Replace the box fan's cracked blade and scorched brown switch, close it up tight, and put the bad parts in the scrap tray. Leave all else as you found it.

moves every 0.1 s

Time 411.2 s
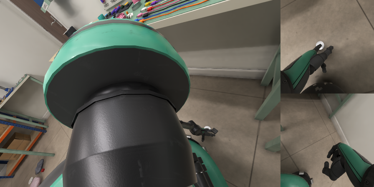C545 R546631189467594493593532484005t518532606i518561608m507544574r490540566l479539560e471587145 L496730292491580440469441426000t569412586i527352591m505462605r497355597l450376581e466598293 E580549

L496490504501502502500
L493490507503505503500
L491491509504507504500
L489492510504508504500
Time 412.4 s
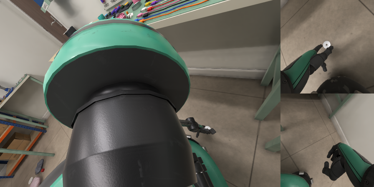C545 R546631189467594493593532484005t518532606i518561608m507544574r490540566l479539560e471587145 L489724298474583450461444427000t569412586i531358598m505450618r490357600l451380587e454595295 E580549

Li506499498m501389492r485496495l500498498
Lr491496494
Lr495496495
Li500499499m500488487r497497496
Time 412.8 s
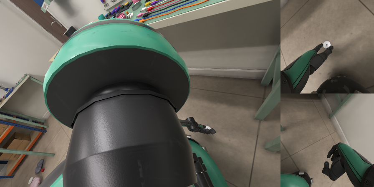C545 R546631189467594493593532484005t518532606i518561608m507544574r490540566l479539560e471587145 L489724298474583450461444427046t569412586i535354593m506348603r478354596l451376582e454595295 E580549

Lm500494493
hold
hold
Lm498509510
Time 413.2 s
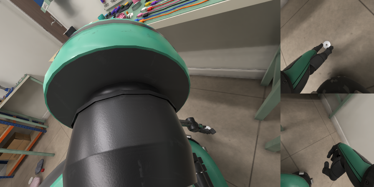C545 R546631189467594493593532484005t518532606i518561608m507544574r490540566l479539560e471587145 L489724298474583450461444427049t569412586i535354593m506343598r477352594l451376582e454595295 E580549

Lm498513515
Lm498514514
Lm499515513
Lm499516512
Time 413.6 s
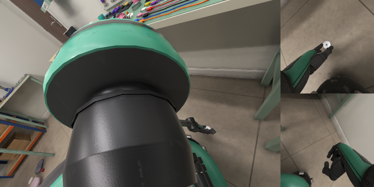C545 R546631189467594493593532484005t518532606i518561608m507544574r490540566l479539560e471587145 L489724298474583450461444427039t569412586i535354593m503362617r477352594l451376582e454595295 E580549

Lm498517510
Lm498518509
Lm499518508
Lm500519506
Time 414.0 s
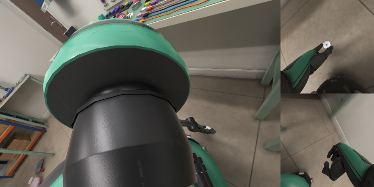C545 R546631189467594493593532484005t518532606i518561608m507544574r490540566l479539560e471587145 L489724298474583450461444427027t569412586i535354593m502386630r477352594l451376582e454595295 E580549

Lm501519505
Lm501519503
Lm501519502
Lm501519500
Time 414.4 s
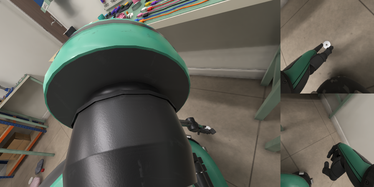C545 R546631189467594493593532484005t518532606i518561608m507544574r490540566l479539560e471587145 L489724298474583450461444427015t569412586i535354593m503411634r477352594l451376582e454595295 E580549

Lm501519499 B504503500
Lm501519497 B508506500
Lm501518496 B508507500
Lm501518495
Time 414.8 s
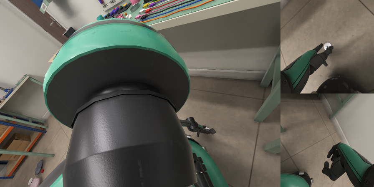C545 R546631189467594493593532484005t518532606i518561608m507544574r490540566l479539560e470587145 L488724298474583450461444427002t569412586i535354593m504436630r477352594l451376582e453595294 E580549

Lm500517493
Lm500516493
Lm500511493
Lm501507494
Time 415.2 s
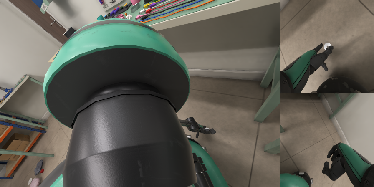C545 R546631189467594493593532484005t518532606i518561608m507544574r490540566l479539560e471587145 L489724298474583450461444427000t569412586i535354593m504455621r477352594l451376582e454595295 E580549

Lm501504495
Lm500503495
Lm500503495
Lm500503495
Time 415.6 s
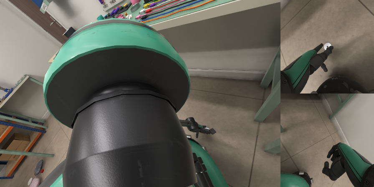C545 R546631189467594493593532484005t518532606i518561608m507544574r490540566l479539560e471587145 L489724298474583450461444427000t569412586i535354593m505459614r477352594l451376582e454595295 E580549

Lm500502495
L502501498m500502495
L508504493501500501500m500502495
L514507488m500501495
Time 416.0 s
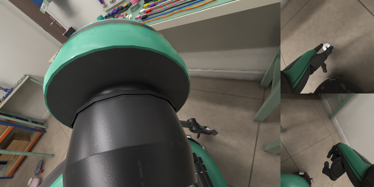C545 R546631189467594493593532484005t518532606i518561608m507544574r490540566l479539560e471587145 L491725296474583451462444426000t569412586i534354593m505462607r477352594l451376582e456596294 E580549

L516508487501500501500
L514509488
L510509491501500501500
L505508494
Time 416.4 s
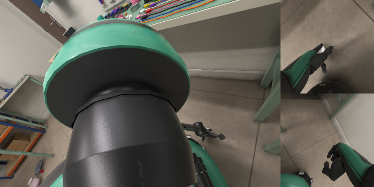C545 R546631189467594493593532484005t518532606i518561608m507544574r490540566l479539560e471587145 L496729292473583452463444426000t569412586i534354593m505462605r477352594l451376582e464598290 E580549

L502508497
L501507498
hold
hold
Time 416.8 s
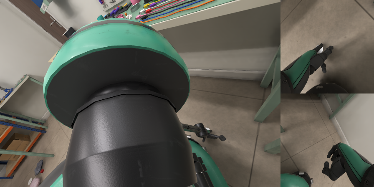C545 R546631189467594493593532484005t518532606i518561608m507544574r490540566l479539560e471587145 L497731291473583452463445426000t569412586i534354593m505462605r477352594l451376582e470599289 E580549

hold
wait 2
L499501500
L499502500
L500502499
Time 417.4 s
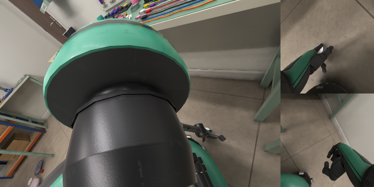C545 R546631189467594493593532484005t518532606i518561608m507544574r490540566l479539560e471587145 L496732291473583452463445426000t569412586i534354593m505462605r477352594l451376582e471599289 E580549

L500502499
L499502499
L500501499
L499501498
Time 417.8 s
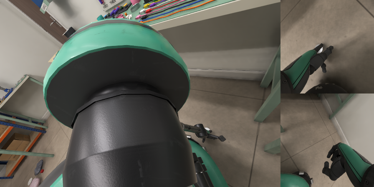C545 R546631189467594493593532484005t518532606i518561608m507544574r490540566l479539560e471587145 L496733291473583452463445426000t569412586i534354593m505462605r477352594l451376582e473599289 E580549

hold
hold
L500500500
hold
hold
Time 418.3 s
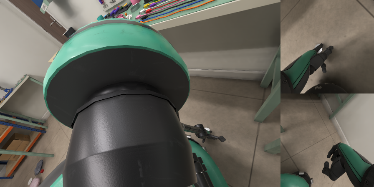C545 R546631189467594493593532484005t518532606i518561608m507544574r490540566l479539560e471587145 L496733291473583452463445426000t569412586i534354593m505462605r477352594l451376582e473599288 E580549

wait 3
L499500499
L499500498
L499500498
hold
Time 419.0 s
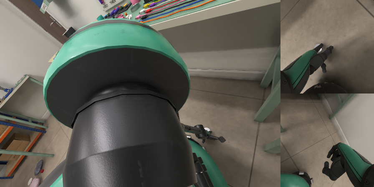C545 R546631189467594493593532484005t518532606i518561608m507544574r490540566l479539560e471587145 L496733290473583452463445426000t569412586i534354593m505462605r477352594l451376582e473599288 E580549

L499500499
hold
hold
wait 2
Li492501502
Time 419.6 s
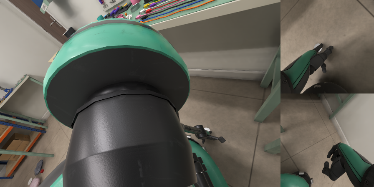C545 R546631189467594493593532484005t518532606i518561608m507544574r490540566l479539560e471587145 L495733290473583452463445426000t569412586i534354593m505462605r477352594l451376582e473599288 E580549

hold
Li494502502
Li496501501
Li496502501
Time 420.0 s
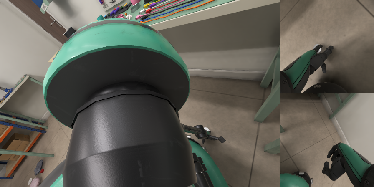C545 R546631189467594493593532484005t518532606i518561608m507544574r490540566l479539560e471587145 L495733290473583452463445425000t569412586i527356596m505462605r475352593l451376582e473599288 E580549

Li495503503
Li496504504
Li497502503
Li499500501
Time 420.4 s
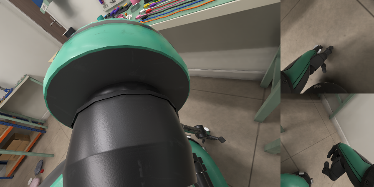C545 R546631189467594493593532484005t518532606i518561608m507544574r490540566l479539560e471587145 L495733290473584452463445425000t569412586i525359599m505462605r475352593l451376582e473599288 E580549

Li501499500
Li503497497
Li504496495
Li504496494
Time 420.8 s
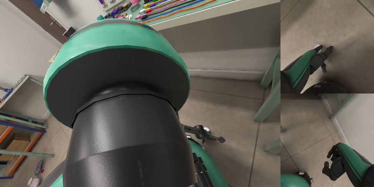C545 R546631189467594493593532484005t518532606i518561608m507544574r490540566l479539560e471587145 L495733290473583452463445425000t569412586i528356596m505462605r476352593l451376582e473599288 E580549

Li502496494
Li499495493
Li498497496
Li498500500
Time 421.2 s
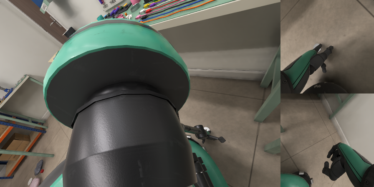C545 R546631189467594493593532484005t518532606i518561608m507544574r490540566l479539560e471587145 L495733290473583452463445426000t569412586i528352591m505462605r476352593l451376582e473599288 E580549

Li498503504
Li498504505
Li497505506
Li497505505r501500500
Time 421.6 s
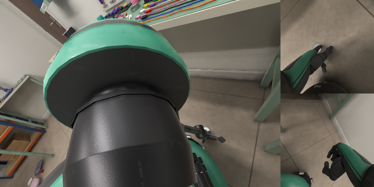C545 R546631189467594493593532484005t518532606i518561608m507544574r490540566l479539560e471587145 L495733290473583452463445425000t569412586i527357597m505462605r476352593l451376582e473599288 E580549

Li497504504
hold
Li498499499
Li499497497
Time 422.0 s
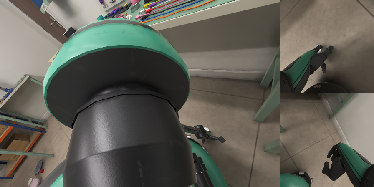C545 R546631189467594493593532484005t518532606i518561608m507544574r490540566l479539560e471587145 L495733290473584452462445425000t569412586i526359599m505462605r476353594l451376582e473599288 E580549

L500500499499500500500i499495494
L500500500499500499500i500494493
L499500501499500498500i500495494
Li500499499
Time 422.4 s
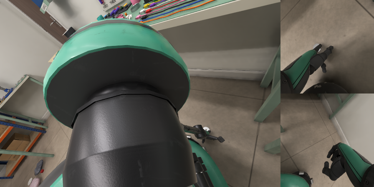C545 R546631189467594493593532484005t518532606i518561608m507544574r490540566l479539560e471587145 L495733290474584451462445426000t569412586i527352591m505462605r476353595l451376582e473599288 E580549

L499500500499500499500i500503503
L499500500499500498500i500502503
L499500500499500499500i499503503
Li499506506
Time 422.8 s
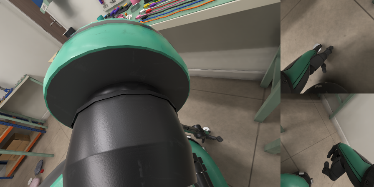C545 R546631189467594493593532484005t518532606i518561608m507544574r490540566l479539560e471587145 L495733290476584451460446426000t569412586i527354593m505462605r477353595l451376582e472599289 E580549

hold
Li498509510
hold
Li498506508
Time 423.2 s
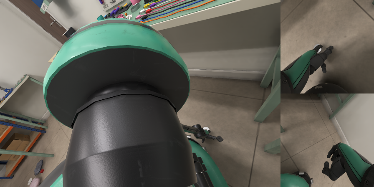C545 R546631189467594493593532484005t518532606i518561608m507544574r490540566l479539560e471587146 L495733291477585452460447425000t569412586i527356596m505462605r476354595l451376582e472599289 E580549

Li498506507
Li498506507
Li498507507
L498496497i498506506
L498491498i498503503
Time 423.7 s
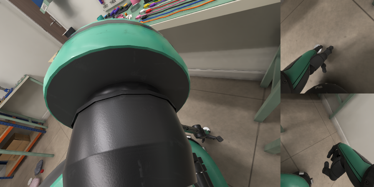C545 R546631189467594493593532484005t518532606i518561608m507544574r490540566l479539560e471587145 L495733291476585452460447426000t569412586i526359600m505462605r477353595l451376582e470599288 E580549

L495489501i499500499
L493488506499500501500i501496496
L490489508500500502500i502497496
L490490510500500502500
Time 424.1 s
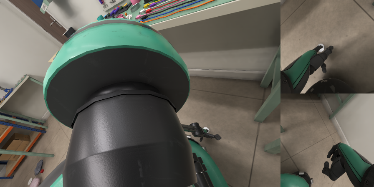C545 R546631189467594493593532484005t518532606i518561608m507544574r490540566l479539560e471587145 L492728292475584451461445426000t569412586i526358598m505462605r477353595l451376582e460597290 E580549

L489490510500500502500i501499499
L490491509
L494495506501500501500
L498498502
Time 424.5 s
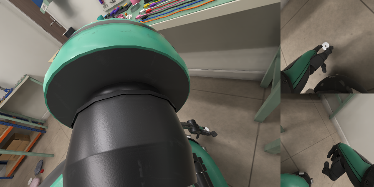C545 R546631189467594493593532484005t518532606i518561608m507544574r490540566l479539560e471587145 L489725296473583452462445426000t569412586i527356597m505462605r477353595l451376582e454595292 E580549

hold
hold
Li506507507m500481517r501509510l502508509
Li507502502m499425523r500504504l501504504
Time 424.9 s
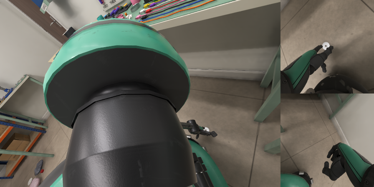C545 R546631189467594493593532484005t518532606i518561608m507544574r490540566l479539560e471587145 L488725296473583452462445426000t569412586i529358599m505458610r477356598l451378585e454595292 E580549

Li506496494m501389493r500496495l499498497
Lr499491489
Lm501460473
Lm500490489
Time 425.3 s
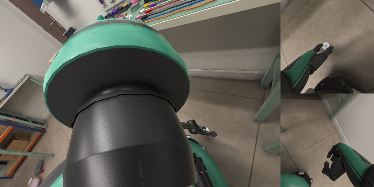C545 R546631189467594493593532484005t518532606i518561608m507544574r490540566l479539560e471587145 L488725296473583452462445426045t569412586i534355593m506349605r477354596l451376582e454595292 E580549

Lm500495494
hold
Lm500496494
Lm499503504
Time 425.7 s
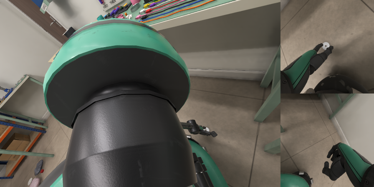C545 R546631189467594493593532484005t518532606i518561608m507544574r490540566l479539560e471587145 L488725296473583452462445426048t569412586i535354593m506344600r477354596l450376582e454595292 E580549

Lm498511512
Lm498514514
Lm499515513
Lm499516512
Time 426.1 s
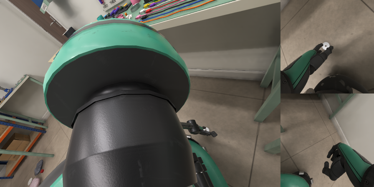C545 R546631189467594493593532484005t518532606i518561608m507544574r490540566l479539560e471587145 L488725296473583452462445426039t569412586i535354593m504362618r477354596l450376582e454595292 E580549

Lm498517510
Lm498518509
Lm499518508
Lm500519506
